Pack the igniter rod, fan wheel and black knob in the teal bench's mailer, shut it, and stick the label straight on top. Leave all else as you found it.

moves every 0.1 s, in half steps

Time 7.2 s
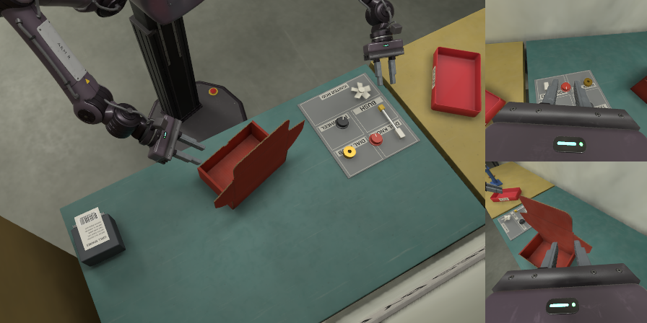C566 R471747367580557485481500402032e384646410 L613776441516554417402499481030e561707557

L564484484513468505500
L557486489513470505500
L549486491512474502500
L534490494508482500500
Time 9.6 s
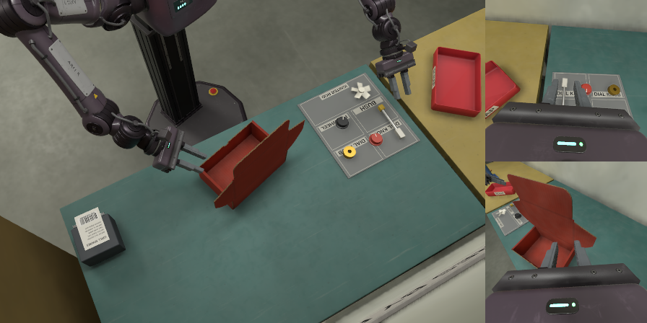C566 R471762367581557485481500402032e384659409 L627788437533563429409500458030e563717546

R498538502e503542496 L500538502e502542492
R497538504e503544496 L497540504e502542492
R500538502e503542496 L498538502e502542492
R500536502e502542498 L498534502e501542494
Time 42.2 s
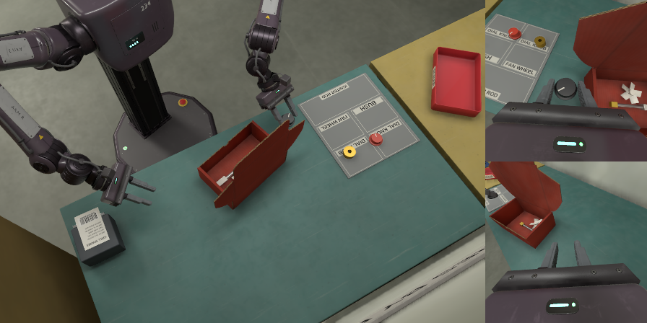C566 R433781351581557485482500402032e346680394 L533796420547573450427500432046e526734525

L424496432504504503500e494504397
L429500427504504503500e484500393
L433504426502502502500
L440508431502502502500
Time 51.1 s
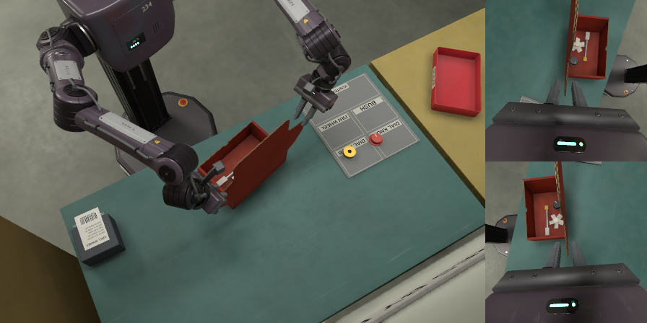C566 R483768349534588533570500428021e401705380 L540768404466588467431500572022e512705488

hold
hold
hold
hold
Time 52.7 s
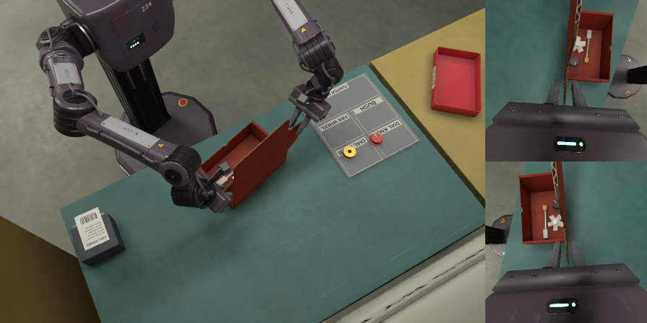C566 R486777352534588533570500429021e400708378 L536777401466588468431500572022e514709488

R502514509 L490512498
L494504501
hold
L497500504
R497498504500500500493 L497500504500500500493
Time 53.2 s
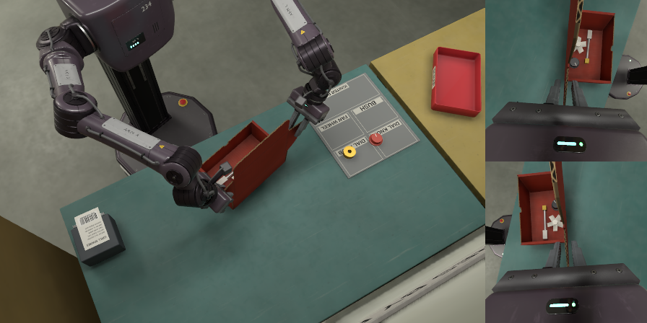C566 R486778353534588533570500428021e400709378 L535778401466588467431500572022e514710488

hold
hold
L497498506500500500493
R497500504500500500495 L497498506500500500494
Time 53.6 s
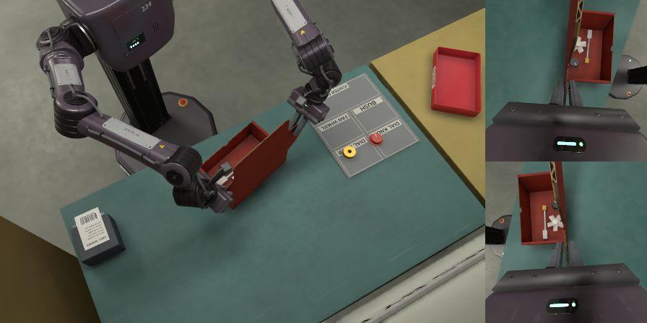C566 R486778353534588533570500429008e400709378 L535778401466588468431500572007e514710488

L497500504500500500496
R497500504500500500497 L495500503500500500497
hold
R497498504500500500497
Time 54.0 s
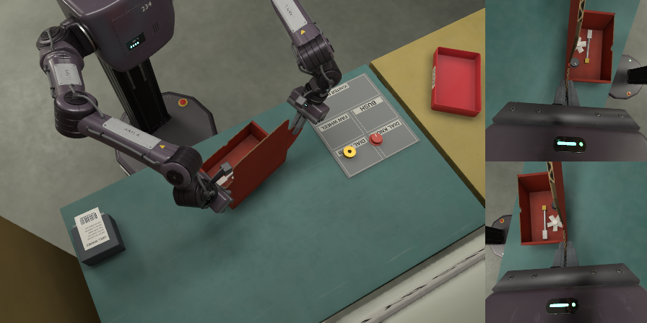C566 R486778353534588533570500429003e400709378 L535778401466588468431500572003e514710488

L497500504500500500497
hold
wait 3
R497496504
hold
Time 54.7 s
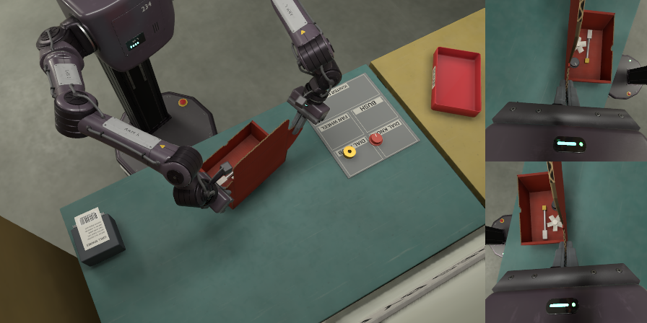C566 R486778353533588533570500429002e400709378 L535778401466588467431500572002e514710488

hold
hold
R495498503500504500500 L495500503500496500500
R495498505500510500500 L493500505500490500500
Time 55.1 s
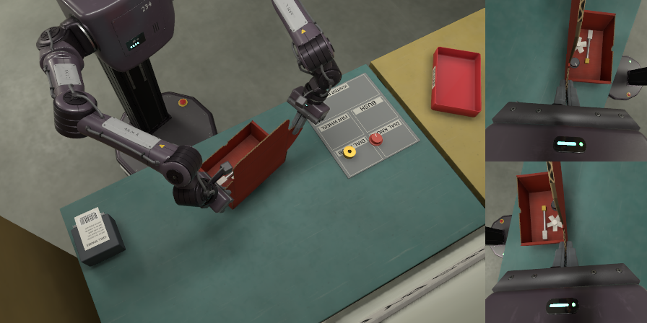C566 R486778353534588532568500427002e400709378 L535778401467588467429500570002e515710489

R495500507500518498500 L493500507500482500500
R494500509500526498500 L493500507500474500500
R494498511500532500500 L491500506500468500500
R494496511500536500500 L491500506500464500500
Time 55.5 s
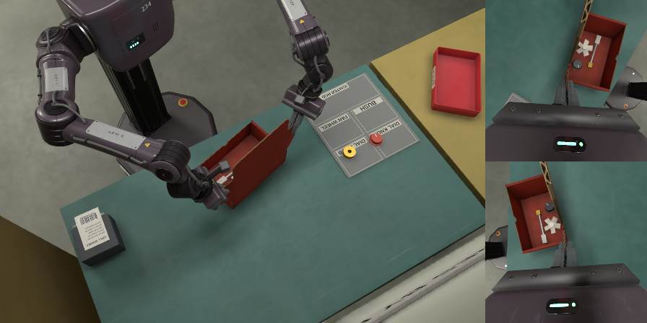C566 R485778354540589524552500414002e390711374 L534778402475588461416500554002e519713498

R496498511502538498500 L491500506500462500500
R496498509502538498500 L491500506500462500500
R496498509500538498500 L489500504500462502500
R498498510500538498500 L489500504500462502500
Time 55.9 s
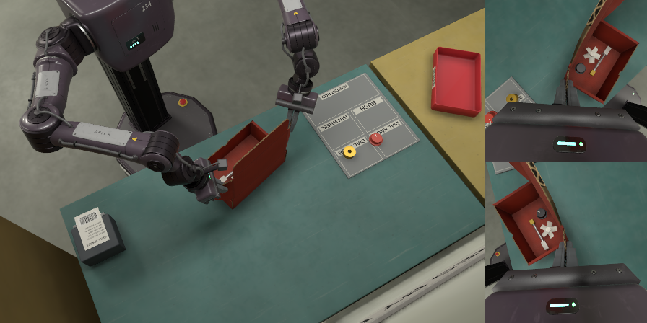C566 R484778356545589511525499403002e381714371 L532778403487588455404500528002e523716507

R498498512502538498500 L489500504500462500500
R498498512502538498500 L489500502500462500500
R498498512500538500500 L489500502500464500500
R500496510500536500500 L489500502500464500500
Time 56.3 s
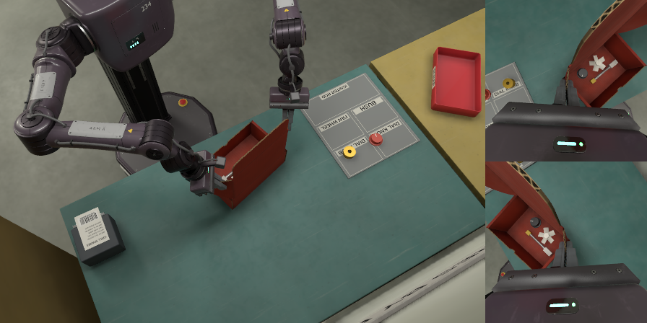C566 R484778358547588498497499400002e377716370 L531778403500588453400500500002e524717510

R502498511502536500500 L490500500500462500500
R500498512502538500500 L490500500500462500500
R500498512500538500500 L490500500500462500500
R502500511500536500500 L490500498500464500500
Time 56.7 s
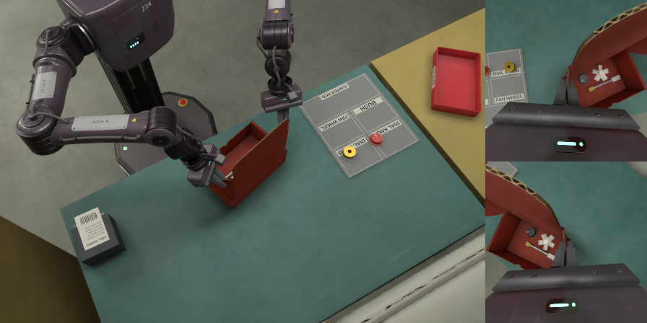C566 R484778359545588485469499405002e379716370 L529778403514588454404500471002e523718509

R502500511502536500500 L490500498502464500500
R502500511502538500500 L490500498502462500500
R504498511500538500500 L490500498500462500500
R504498511500538500500 L490500498500464500500e487490461
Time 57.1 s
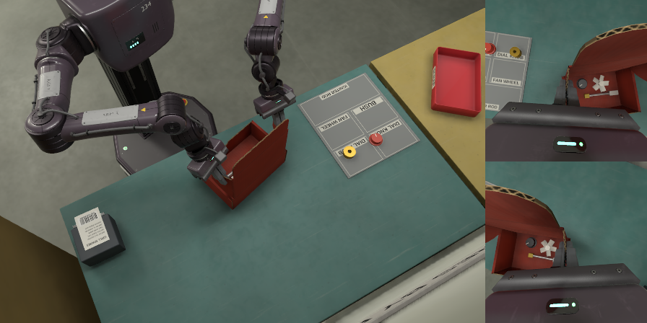C566 R485778361539588473443500418002e384715371 L527778402526588460416500445002e522717503

R504498511500536498500 L490500498500464500500e483476462
R502500513499534496500e534480513 L488500498496464497500e479466463
R497502516494530491500e524472513 L485502503491468492500e482468476
R492502519488524488500e512474511 L482504509488476489500e488474488
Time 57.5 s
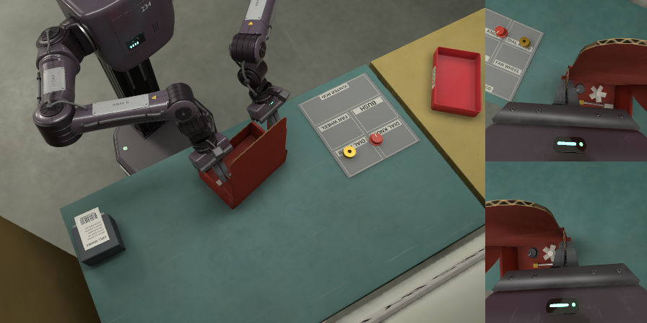C566 R485778363535586462426501433002e390711374 L525778402537586465431500427002e518710497

R488506522483516482500e499482506 L481508515483484484500e496480501
R481510523480508478500e488494498 L478514520478492479500e500492508
R479514524476502477500 L477516522476498475500
R477518524474500477500 L477520524475500473500
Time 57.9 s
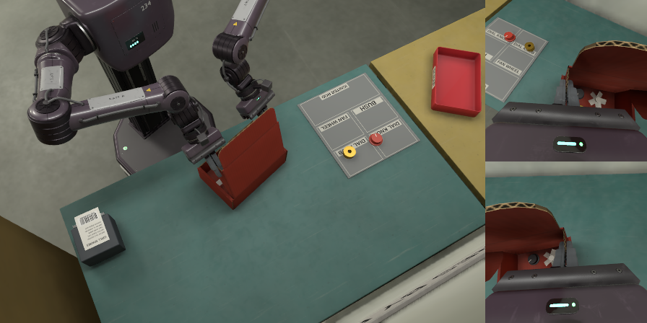C566 R481781368545570445421504439002e387709373 L520781406553570453437496423002e518708499

R477520524472498474500 L479522522475502473500
R479520522474496477500e494532491 L479524522477504473500e507530497
R482520519475494481500e498534491 L482522521478506475500e507534495
R485518515479494484500 L484520517482506478500
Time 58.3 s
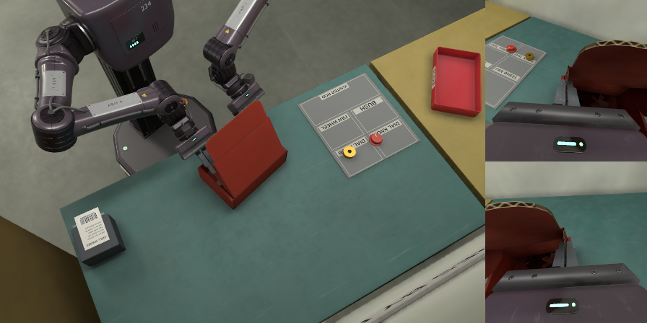C566 R477786372558549435424504436002e386715372 L517786410563549440433495426002e520713499

R488512512484496489500 L489514512487504485500
R492506509491498492500 L492508509494502491500
L495504505497500495500
R497498504
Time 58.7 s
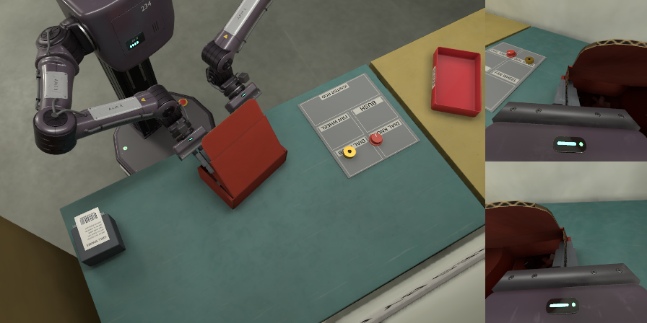C566 R476787373561542433425504434002e386717371 L516787412565542437432496427002e520716498

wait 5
R502496502
hold
hold
R499498504500500500500
hold
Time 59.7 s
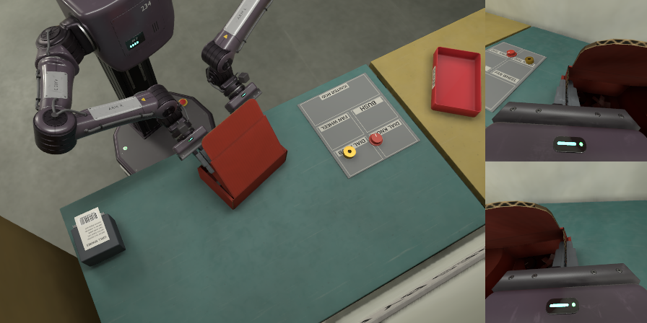C566 R476787373561542433425504434002e386717371 L516787412565542437432496427002e520717498

L498500502500500500522
hold
hold
hold
hold
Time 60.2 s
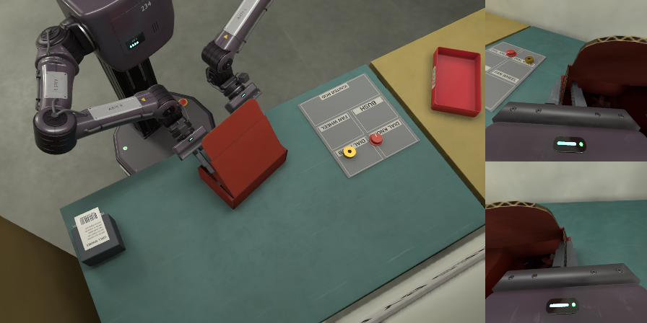C566 R476787373561543433425504434002e386717371 L515788412565542437432495427024e520717498

hold
L495496503500502500500
L492494509500506500500
L486488518500512498500
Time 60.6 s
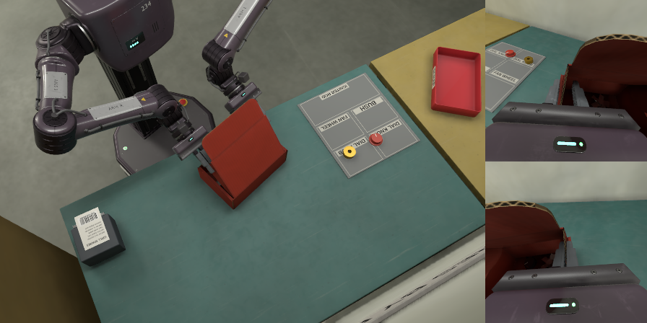C566 R476787373561543433425504434002e386717371 L515787412564542436431496428024e520715499

L476482528500522498500
L475482532500526500500
L484486529500522502500e478416553
L491490523500520502500e494462564
